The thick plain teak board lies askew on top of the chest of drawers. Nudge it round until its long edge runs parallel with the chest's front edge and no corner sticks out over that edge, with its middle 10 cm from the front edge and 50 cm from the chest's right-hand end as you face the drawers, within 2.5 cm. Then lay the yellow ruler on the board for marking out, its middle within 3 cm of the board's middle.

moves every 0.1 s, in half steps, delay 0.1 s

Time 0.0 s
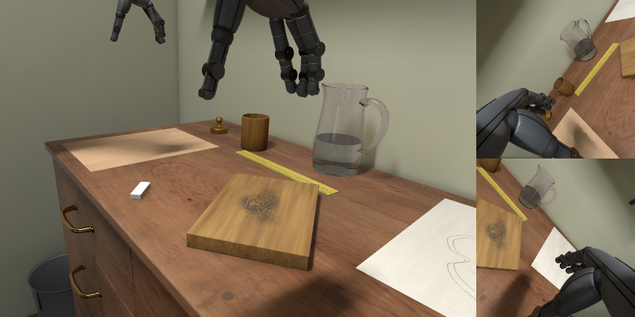C519 R509511330500600500584500554081t513490603i518589604m503590605r489590602e453402291 L455500440501600500416501446081t513510603i518411604m503411605r489410602e389397403

hold
R500502500 L500502500
R500512500e500512500 L500512500e500512500
R500524500e499524499 L500524500e499524499
R500534500e497536500 L500534500e499536499
R500542500e500542500 L500542500e500542500
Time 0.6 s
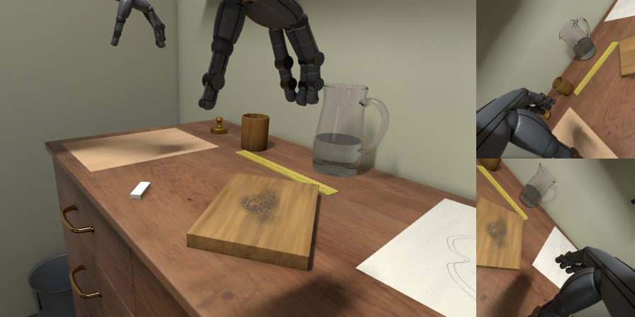C519 R509514330500600500584500554081t513490603i518589604m503590605r489590602e453404291 L455503440501600500416501446081t513510603i518411604m503411605r489410602e389400403

R497550500e507548501 L499550499e504546504
R499548501e507544501 L499550499e504544504
R500542500e503542500 L500544500e503542503
R501540499e500540500 L500538500e499540501
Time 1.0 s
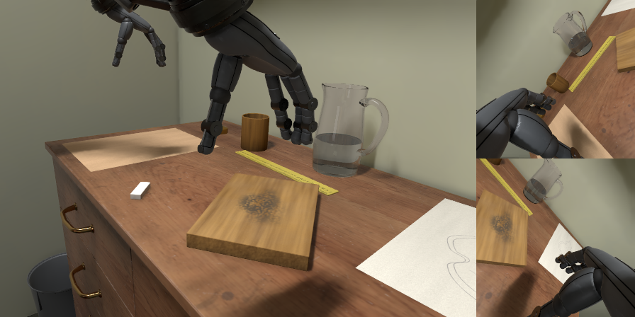C519 R509526330500600500584501554081t513490603i518589604m503590605r489590602e454417291 L455515440501600500416501446081t513510603i518411604m503411605r489410602e390412404

R499540499e500540500 L500538500e499540501
R499538499e499540499 L499538501e499540499
R500538500e497540500 L499538501e499540499
R500538500e499540501 L500538500e499540499
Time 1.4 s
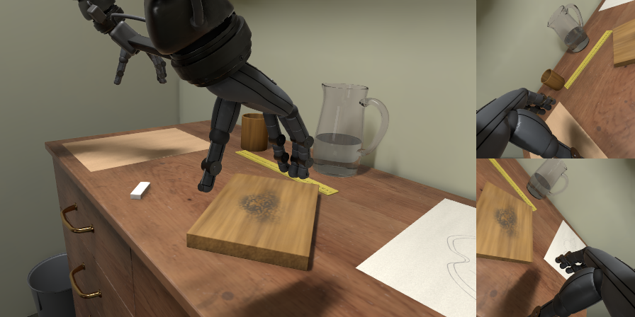C519 R509535330500600500584500554081t513490603i518589604m503590605r489590602e454426291 L455524440501600500416501446081t513510603i518411604m503411605r489410602e390421404

R500540500e500540500 L500540500e500540500
R500538500e500540500 L500540500e500540500
R500540500e500540500 L500540500e500540500
R500540500e500542500 L499540499e500540500
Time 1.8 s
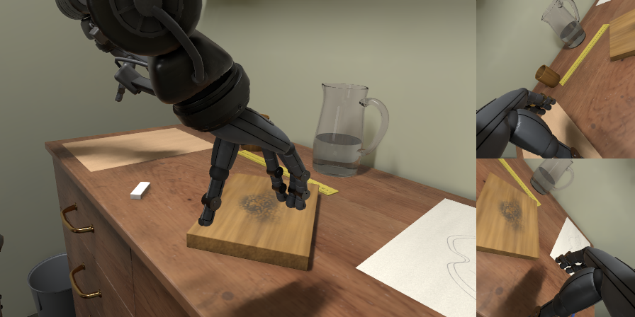C519 R509543330500600500584500554081t513490603i518589604m503590605r489590602e454435291 L455533440501600500416501446081t513510603i518411604m503411605r489410602e390430404

R500538500e499540499 L499538499e499540499
R500540500e499540499 L500540500e500540500
R499538499e497540500 L500538500e499540499
R499530499e490536499 L500530500e494536494
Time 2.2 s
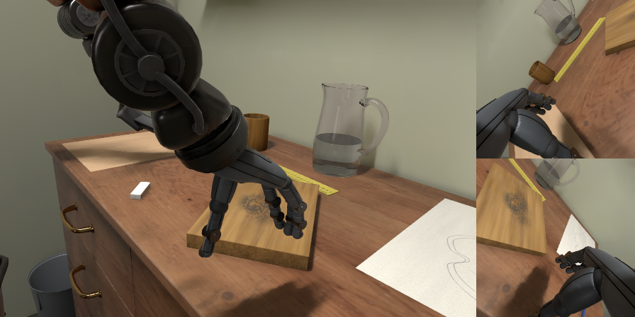C519 R509553330500600500584500554081t513490603i518589604m503590605r489590602e454444291 L455542440501600500416501446081t513510603i518411604m503411605r489410602e390439404

R500516500e492524497 L500516500e494524494
R499506501
hold
hold
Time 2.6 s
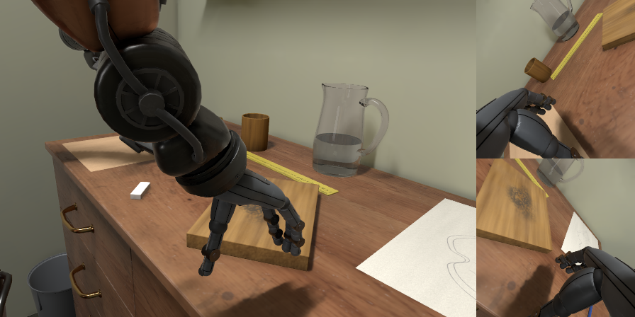C519 R509556330500600500584500554081t513490603i518589604m503590605r489590602e453446291 L455545440501600500416501446081t513510603i518411604m503411605r489410602e389442403

hold
hold
R500500503500504500500 L510502496500504500500
R499500507500510500500 L524504493499510501500
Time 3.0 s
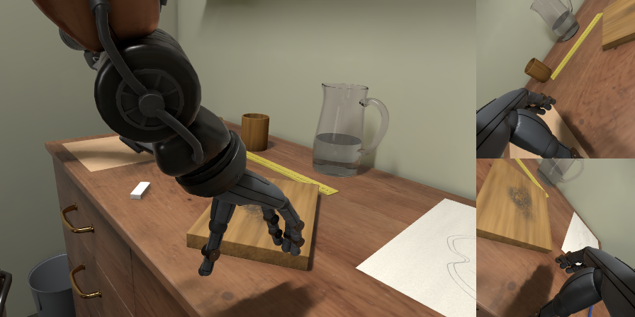C519 R509556330500600500585500553081t513490603i518589604m503590605r489590602e453446292 L455545440501600500416501446081t513510603i518411604m503411605r489410602e390442403

R498500516500520500500 L545506489500518503500
R498500521500530500500 L565508486500524503500
R500500523500532500500 L574510484499528504500
R500502523500532500500 L575512482500528506500
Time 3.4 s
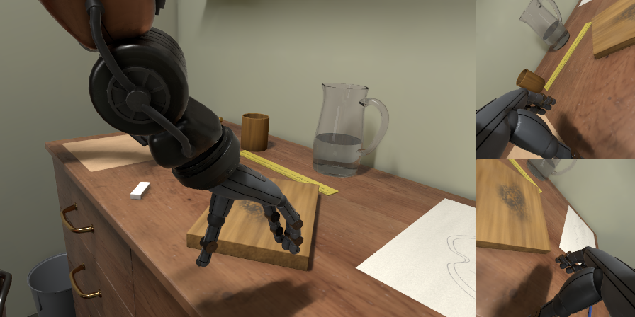C519 R509556334500600500593500538081t513490603i518589604m503590605r489590602e451445304 L467547437499600500408499460081t513510603i518411604m503411605r489410602e396447407

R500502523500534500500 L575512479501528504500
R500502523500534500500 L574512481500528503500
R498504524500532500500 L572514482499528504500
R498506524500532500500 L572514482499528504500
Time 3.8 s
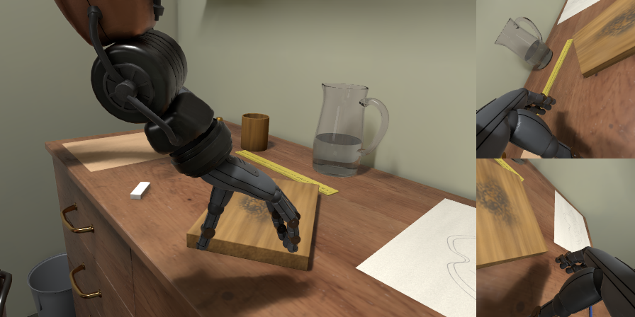C519 R509556339500600500599500514081t513490603i518589604m503590605r489590602e447445321 L483549433495600501402495481081t513510603i518411604m503411605r489410602e406456411

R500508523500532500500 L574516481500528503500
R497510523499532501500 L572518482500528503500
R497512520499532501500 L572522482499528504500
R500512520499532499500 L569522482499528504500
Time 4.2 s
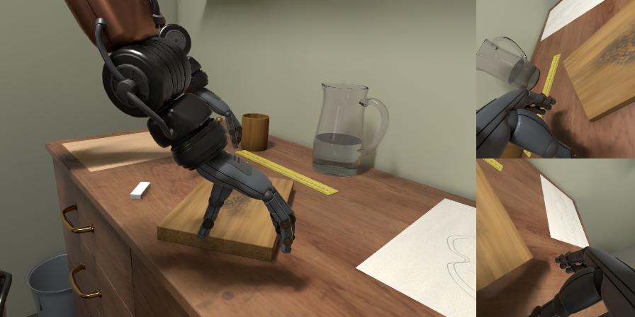C519 R509558344499600500599501489081t513490603i518589604m503590605r489590602e438451343 L499553429491600502400491502081t513510603i518411604m503411605r489410602e416470413

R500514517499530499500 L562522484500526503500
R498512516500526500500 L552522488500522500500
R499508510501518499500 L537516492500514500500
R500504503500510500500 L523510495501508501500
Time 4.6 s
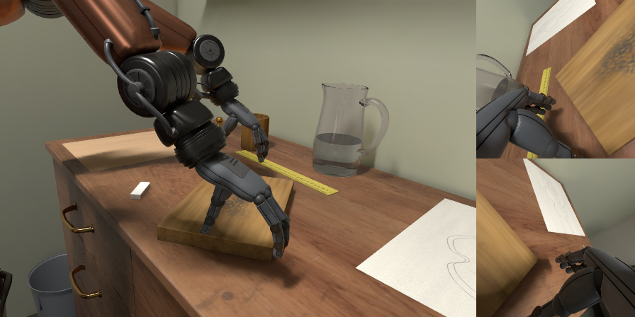C519 R509561348500600500595500468081t513490603i518589604m503590605r489590602e426466365 L512559426489599503403489520081t513510603i518411604m503411605r489410602e425485413

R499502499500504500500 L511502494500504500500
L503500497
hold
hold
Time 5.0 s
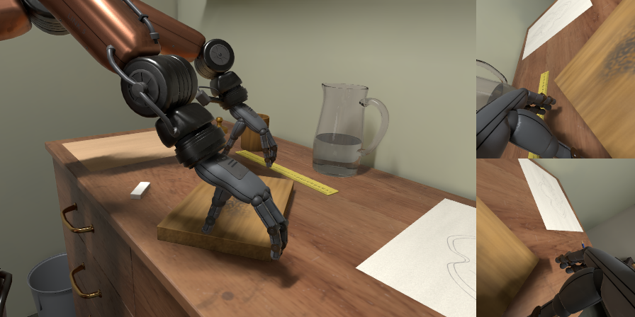C519 R509561348500600500594500466081t513490603i518589604m503590605r489590602e425468367 L514559425489599503403489523081t513510603i518411604m503411605r489410602e426487412

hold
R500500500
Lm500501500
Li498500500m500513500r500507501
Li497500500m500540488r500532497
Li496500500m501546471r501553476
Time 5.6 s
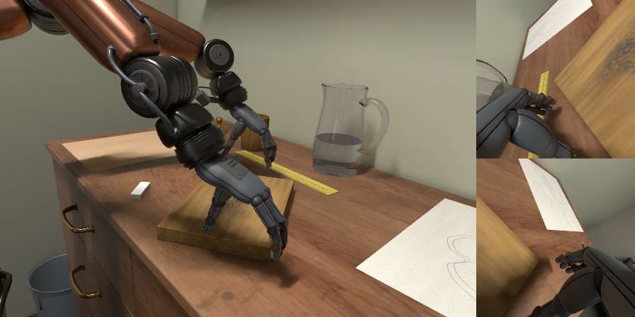C519 R509561348500600500594500466081t513490603i518589604m503590605r489590602e425468367 L514559425489599503403489523078t513510603i516411604m503428604r489421603e426487412

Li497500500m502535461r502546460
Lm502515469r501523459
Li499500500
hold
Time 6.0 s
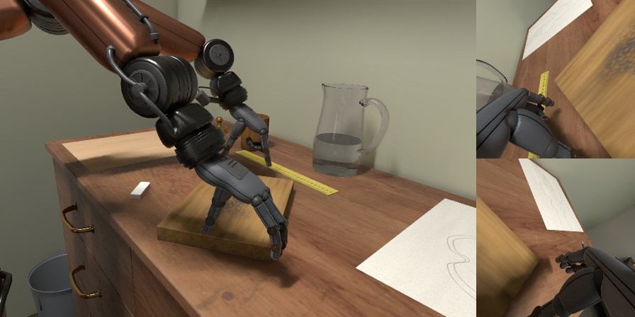C519 R509561348500600500594500466081t513490603i518589604m503590605r489590602e425468367 L514559425489599503403489523061t513511603i513411604m505463564r491466559e426487412

Lr501500496
R489496503 L489496503500502500500
R470492510 L470490510r500500499
R455492517 L453492515500504500500
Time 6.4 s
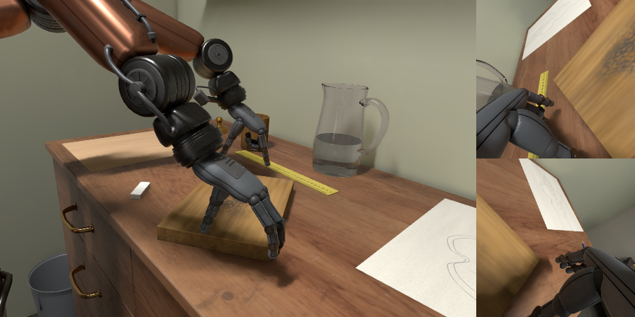C519 R506560349500600500594500466081t513490603i518589604m503590605r489590602e422468367 L511559426489599503404489524061t513511603i513411604m505463563r492466555e424484414

R445500521499500499500 L443500517499506501500
R455510517 L456508512
R479516507 L479516507
R496524501 L496524499
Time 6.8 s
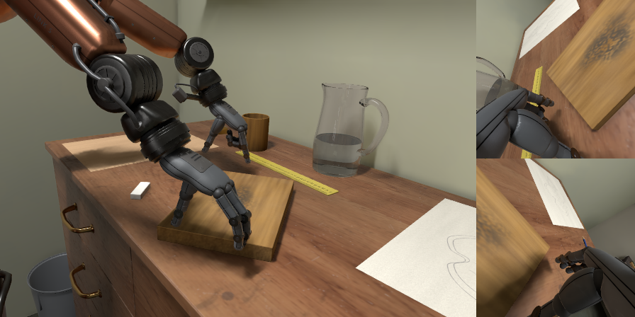C519 R497562352501600499594499466081t513490603i518589604m503590605r489590602e413469369 L502560429489599503404488526061t513511603i513411604m505463563r491466556e418479419

R501532501 L500532497
R501532504 L499532496
R503526509 L497526491
R504516513 L496516484
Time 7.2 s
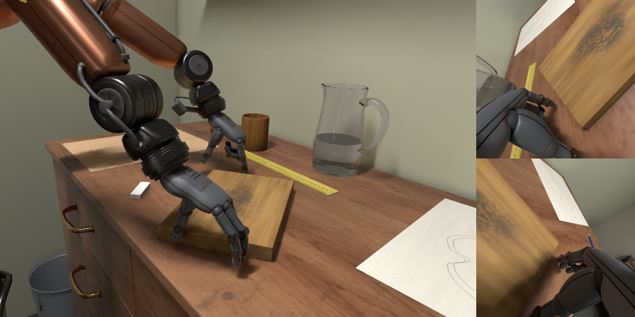C519 R498569353501600499594499466081t513490603i518589604m503590605r489590602e418470370 L502567428488599503404488526061t513511603i513411604m505463563r491466556e419482419

R504508518 L494508480
R507502516500498500500 L492500477
R513500507500494500500e514494494 L490498476500496500500
R516502493501488501500 L486500469500492500500
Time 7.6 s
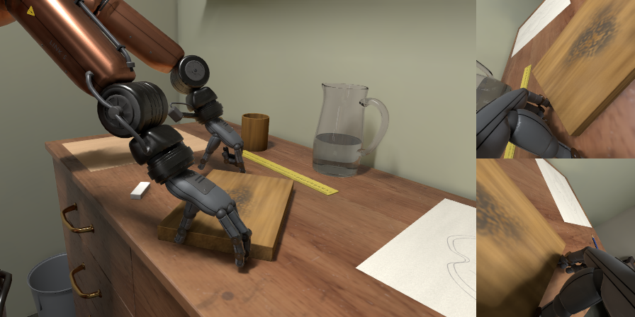C519 R499570355501600499595499467081t509489603i516589604m503590605r489590602e418473371 L500568425489599503404488524061t513511603i510411603m505463563r491466556e419479418

R521502479501482501500t504500500 L479500459500488500500
R527500471500476500500t505500501 L472498452499484501500i505500501
R533498468500470500500t506500500i503500500 L465498445499478501500i506500501
R537496469500464500500t507500500i504500500 L455500440499474501500
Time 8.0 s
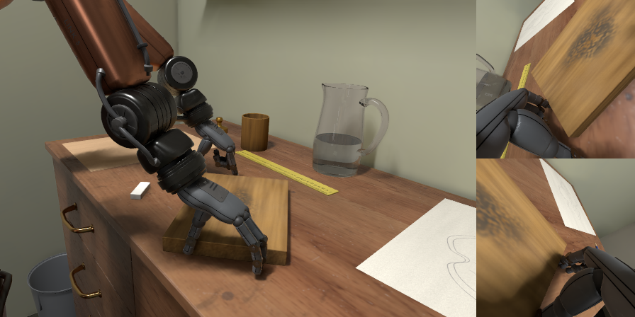C519 R505570349500600499599500484081t509489603i515589604m503590605r489590602e443457347 L495568417488599501401488509061t513511603i509411603m505463563r491466556e418470412

R536496473501462499500 L450500437499474501500i507500501
R531496480501462499500t508501501i504501500 L448498439499474501500i508500501
R524496490500462500500i504501500 L445498442500472500500
R518496499500462500500t508500501 L444498443500472500500i509501501
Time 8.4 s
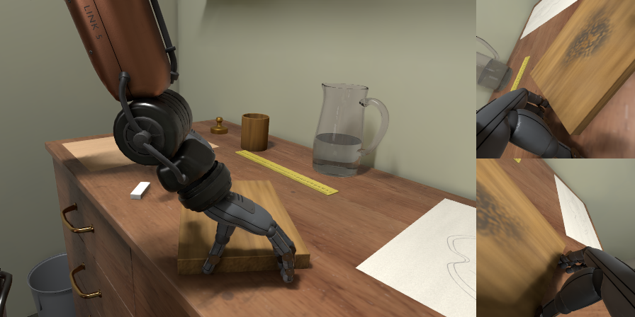C519 R512570343500600499599500511081t510490603i517590604m503590605r489590602e456454327 L483568406489599498402488486061t513511603i510411603m505463563r491466556e417460398

R514496506501462499500t509500500 L441498446499474501500i510501501
R510496513501462499500t510499500 L441498449499474501500
R504496521500462500500i504499500 L440498450500474500500i509499500
R498496527500462500500t511499500 L441498454500476500500
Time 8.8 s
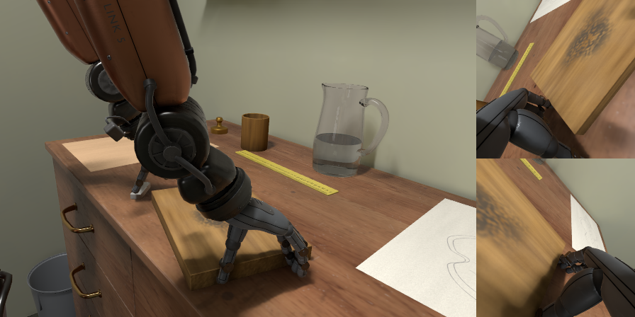C519 R515570344500600499592500538081t509490603i518589604m503590605r489590602e462456315 L470568397490599495408488463059t513511603i512414605m505463563r491466556e414453383

R494496528500468500500 L451498461500480500500i508496499
R493496527501476499500t512498500 L462498470501484501500i508495499
R491496523501484499500t513498500 L476498479500492503500i508494498
R491496517501490501500t513497500 L489498486500498500500
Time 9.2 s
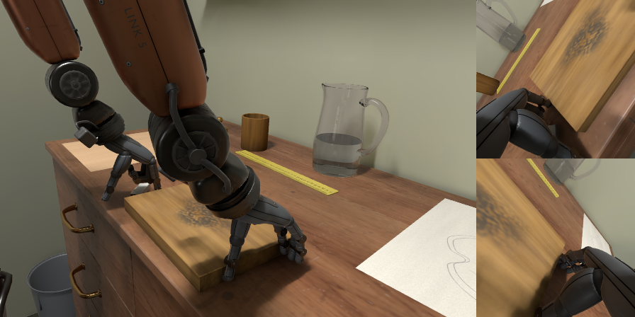C519 R515570347501600499584500554081t511491603i518588604m503590605r489590602e464457310 L461568392490599493414488450060t513511603i514412604m505463563r491466556e412450373

R497496508 L493498496i507496499
R503496497500498500500t512498499i502501499 L491498503500504500500
R507496490i501500500 L491498508
R509496489i498500500 L491498511i505497499
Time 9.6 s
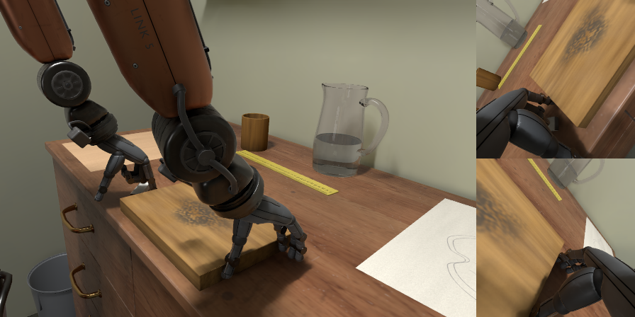C519 R515570346500600499582500557081t519489603i521589604m503590605r489590602e465458307 L458568393490599493414488450062t513511603i519409604m505463563r491466556e411450375

R506498492 Li502499499
Rt500499500i498500500 Li496501500
Rt493500500 Li494502501
R500498500t491501500i499501500 Li494502501
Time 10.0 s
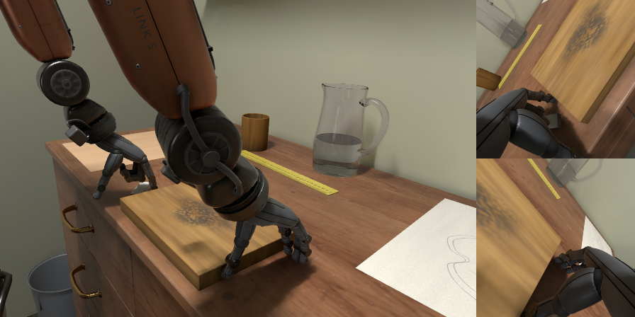C519 R516570345500600499583500556081t521488603i518589604m503590605r489590602e465458306 L458568394490599493414488450062t513511603i517409603m505463563r491466556e411449376

Rt492501500 Li496502500
Rt497500500
hold
R500498500t499500500
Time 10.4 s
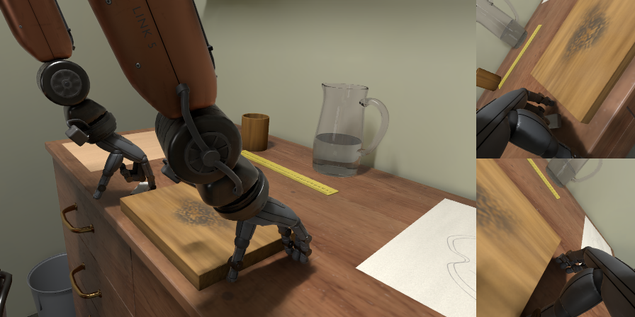C519 R516570345500600499583500556081t513489603i518590604m503590605r489590602e465458306 L458568394490599493414488450061t513511603i513411603m505463563r491466556e411449376

hold
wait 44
R500488500 L501482504
R501476496 L508464511499498499500
R506456489 L537450529494494494500
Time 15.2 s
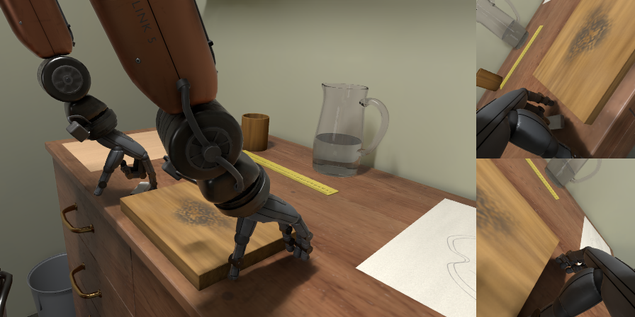C519 R517567345501600499583500556081t512489603i518590604m503590605r489590602e464456305 L459564395490599493414488450061t513511603i513411603m505463563r491466556e408447376

R511440480500498500500 L566446547492490489500
R517436472 L586456559487488484500
R520440461500496500500 L594470562486486483500
R524448454 L599484563486486483500
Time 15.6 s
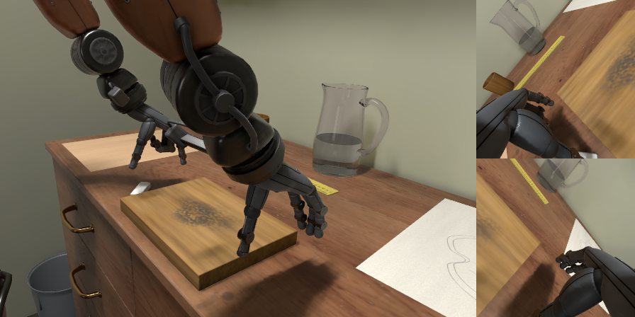C519 R520554339501600499582500558081t512489603i518590604m503590605r489590602e458450296 L477555407502599484418492443061t513511603i513411603m505463563r491466556e409448385

R529454449500496500500 L600494562486486483500
R529460446501494501500 L600500562486486480500
R530466442 L600504562486486480500
R529472446500496500500 L599510560487484482500
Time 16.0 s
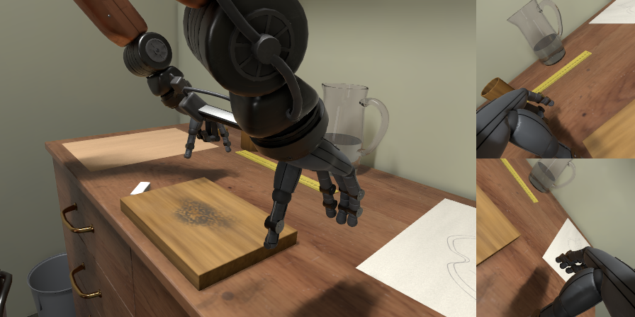C519 R526545327500600500580500560081t512489603i518590604m503590605r489590602e455451282 L499554420517595474424496436061t513511603i513411603m505463563r491466556e417460398

R524478454500496500500 L600516559486484483500
R517488466 L600524559485486481500
R511494480 L597528556486486480500
R504496493 L584534552489486483500
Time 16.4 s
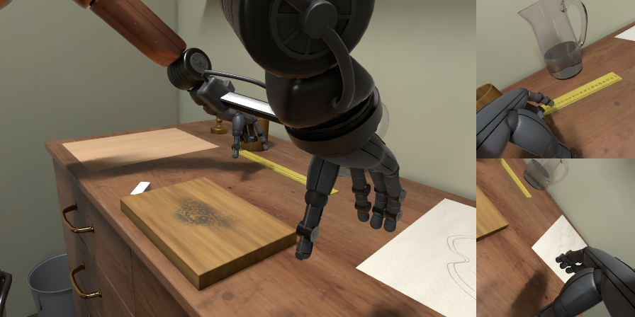C519 R531542320500600500579500562081t512489603i518590604m503590605r489590602e455452276 L522558433532589467431498428061t513511603i513411603m505463563r491466556e427480405

L570538540490488487500
L546536524493492490500
R500500500 L524528510
L508512503
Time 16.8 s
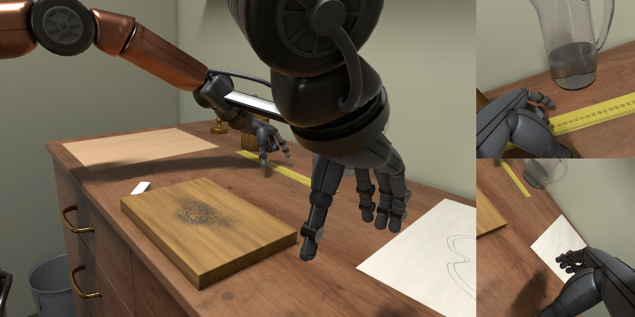C519 R531542319500600500579500562081t512489603i518590604m503590605r489590602e455452276 L533565439540585464435498424061t513511603i513411603m505463563r491466556e432500407

hold
hold
hold
L501500499
hold
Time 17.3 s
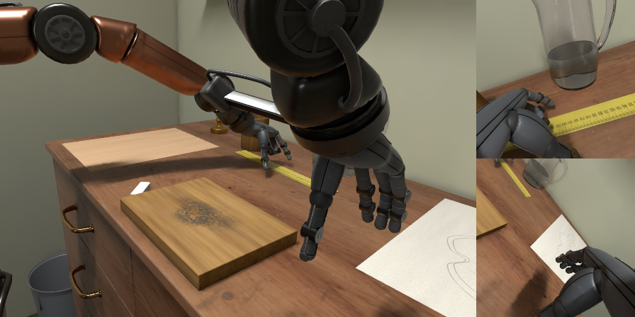C519 R531542319500600500579500562081t512489603i518590604m503590605r489590602e455452276 L533566439540584465435499424061t513511603i513411603m505463563r491466556e432501407

hold
hold
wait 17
L500508500
L501518501
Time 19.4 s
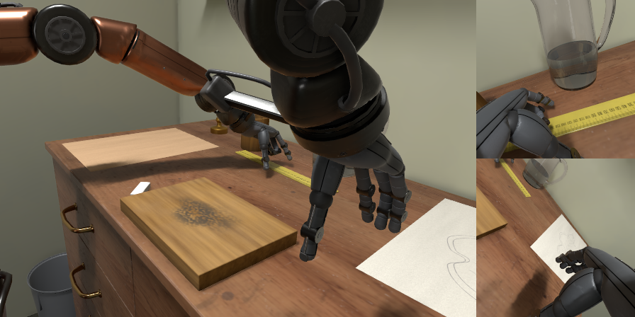C519 R531542319500600500579500562081t512489603i518590604m503590605r489590602e455452276 L533566439540585465435499424061t513511603i513411603m505463563r491466556e432501407

L500522500
L500520500
L500518500
L500516500
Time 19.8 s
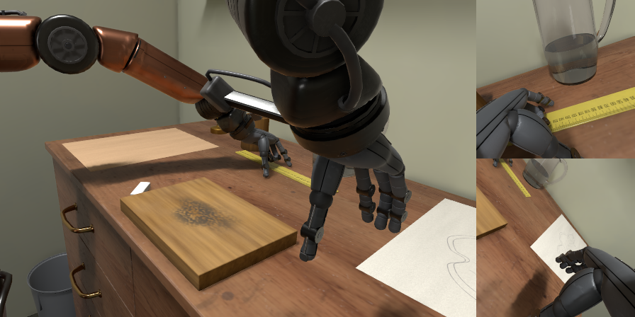C519 R531542319500600500579500562081t512489603i518590604m503590605r489590602e455452276 L533571439540584465435499424061t513511603i514411603m505463563r491466556e432505407

L497514500
Li499500500
Li498501500
hold
Lt498499500i497501500
L497510497
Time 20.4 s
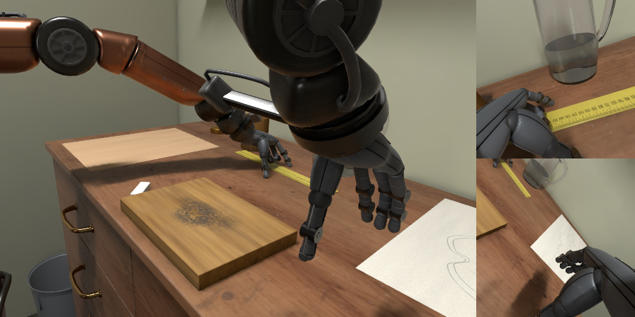C519 R530542319500600500579500562081t512489603i518590604m503590605r489590602e455452276 L533571440541584465435500424062t514511603i514411603m505463563r491466556e432506408

L492506494i497502500
L486504491i497504501
L480504486i498506501
L475504480t497500500i498508502
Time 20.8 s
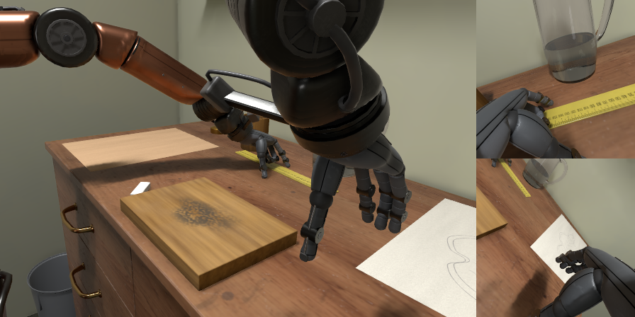C519 R531542319500600500579500562081t512489603i518590604m503590605r489590602e455452276 L531571438541584465435500424061t513510603i513410603m505463563r491466556e431500408

L470504479i499509502
L469506477i499509503
L469506477i499510503
L469506477i499510503
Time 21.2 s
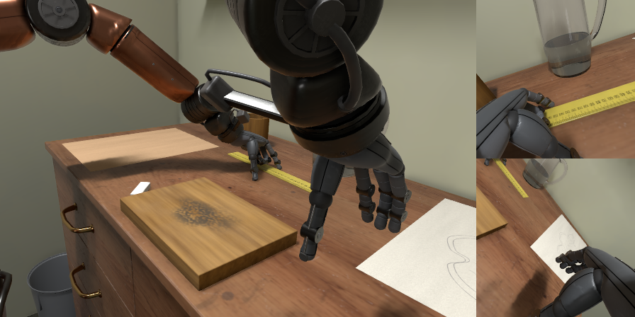C519 R531542319500600500579500562081t512489603i518590604m503590605r489590602e455452276 L525570434541584465435500424058t512510603i513414605m505463563r491466556e428491411

L472506480i499510502
L479506484t500501499i499509501
L486506489t501501500
L489508491i499506501
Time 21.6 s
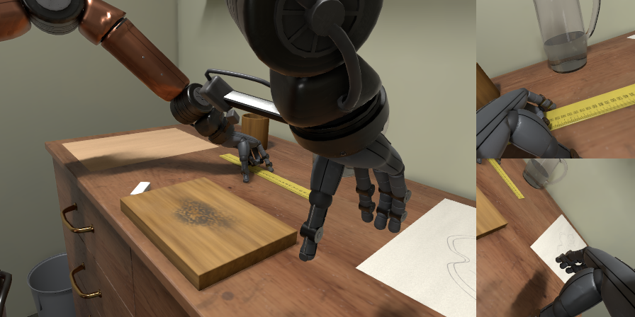C519 R531542319500600500579500562081t512489603i518590604m503590605r489590602e455452276 L521570431541585466435500424057t511510603i513418605m505463563r491466556e425487413

hold
Lt501500500i499506501
hold
hold
hold
hold
Li498507501
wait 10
Li498508501
hold
hold
hold
hold
